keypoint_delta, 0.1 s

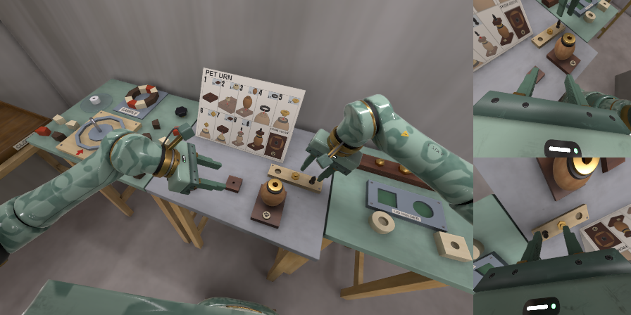R 210 471 314, -20 98 6, -82 -20 54, 42. L -47 433 277, 75 64 16, 20 0 -98, 53. Base. Head 8 52. Camera 571, 0 79 61, 100 0 0

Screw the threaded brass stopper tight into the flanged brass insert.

R462519533542495493530514476 L500500500500499500500499500 B500500500
